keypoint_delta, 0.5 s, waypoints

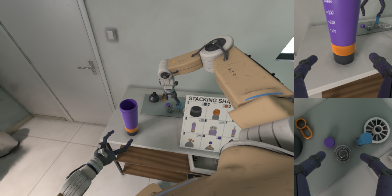R 180 469 538, 30 91 29, 70 0 -71, 68, tips 0 -43 146, 0 42 147. L -139 490 274, 40 24 88, 91 0 -42, 103, tips 0 60 147, 0 -60 147. Base. Head -33 39. Camera 576, 0 63 78, 100 0 0

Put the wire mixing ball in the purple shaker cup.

R500506501503500499497500505t500500500i500500501 L499500499504500499496500502t500500500i500500500 B500499500 E502500
